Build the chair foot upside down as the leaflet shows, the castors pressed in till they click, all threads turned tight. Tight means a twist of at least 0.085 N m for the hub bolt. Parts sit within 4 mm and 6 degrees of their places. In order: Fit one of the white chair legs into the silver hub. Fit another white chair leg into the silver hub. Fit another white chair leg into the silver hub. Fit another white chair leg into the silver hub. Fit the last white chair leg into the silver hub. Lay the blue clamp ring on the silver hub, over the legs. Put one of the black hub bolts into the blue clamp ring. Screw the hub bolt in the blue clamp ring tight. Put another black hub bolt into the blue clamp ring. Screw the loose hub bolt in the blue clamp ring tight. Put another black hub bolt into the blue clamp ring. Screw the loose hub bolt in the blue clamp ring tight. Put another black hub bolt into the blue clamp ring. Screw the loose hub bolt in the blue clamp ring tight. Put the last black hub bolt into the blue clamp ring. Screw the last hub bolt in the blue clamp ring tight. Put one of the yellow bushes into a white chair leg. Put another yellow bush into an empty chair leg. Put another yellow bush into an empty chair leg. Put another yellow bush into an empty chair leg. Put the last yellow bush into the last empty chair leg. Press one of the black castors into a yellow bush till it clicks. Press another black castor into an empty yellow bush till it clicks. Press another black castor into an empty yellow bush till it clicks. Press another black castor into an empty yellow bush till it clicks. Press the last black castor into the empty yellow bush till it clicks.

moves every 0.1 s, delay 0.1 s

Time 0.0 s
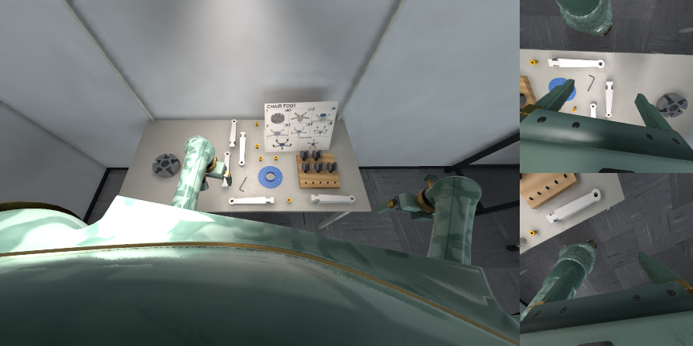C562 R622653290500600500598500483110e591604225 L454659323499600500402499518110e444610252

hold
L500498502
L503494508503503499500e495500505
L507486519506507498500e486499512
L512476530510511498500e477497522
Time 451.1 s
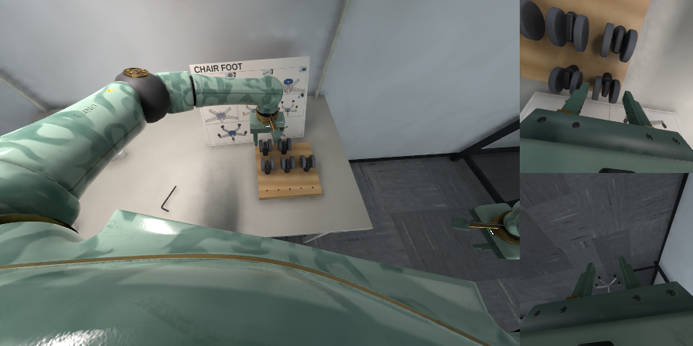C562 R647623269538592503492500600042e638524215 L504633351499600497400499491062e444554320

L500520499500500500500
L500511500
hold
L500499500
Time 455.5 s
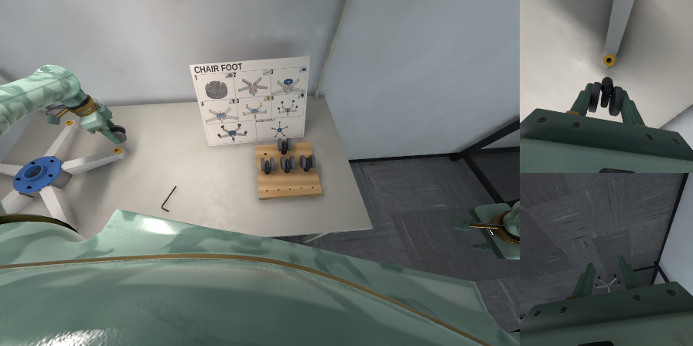C562 R647623269538592503492500600042e638524215 L363628355500600500456500590046e379549289

hold
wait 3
L491502494501501500500
L482505489
L480506488e496498495
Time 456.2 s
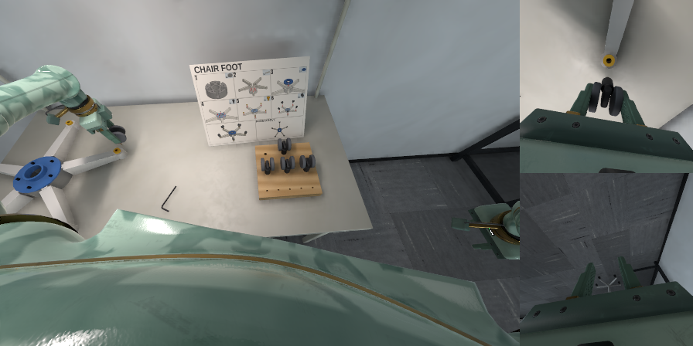C562 R646623269538593503492500600042e638524215 L361629354500600500456500590046e378549288

L486506491500501500500
L492507495
L498508498
hold
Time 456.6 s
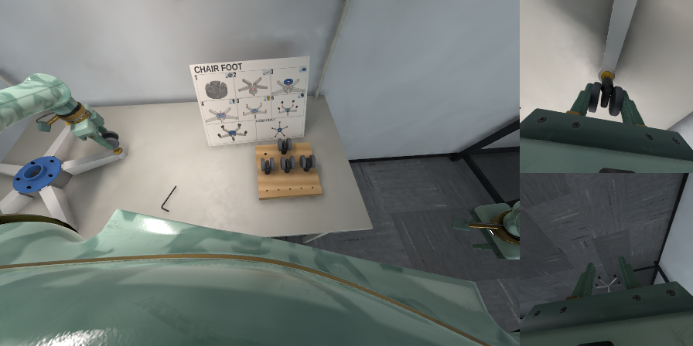C562 R646623269538593503492500600042e637524215 L355632350500600501457500590046e377549287

hold
hold
L500499500
L500490499
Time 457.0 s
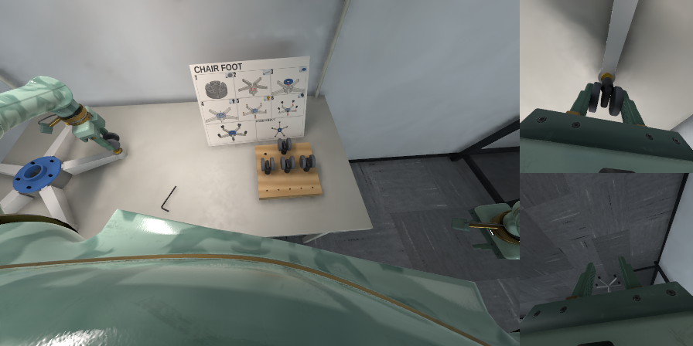C562 R647623269538592503492500600042e638524215 L355633350500600500457500590046e378550287

L496488498
L492491496
L489493495
L489494495
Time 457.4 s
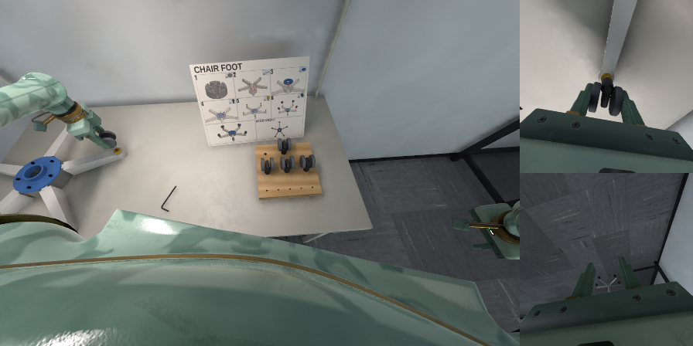C562 R647623269538592503492500600042e638524215 L354630349500600500457500590046e376548286

L493496497
hold
hold
hold
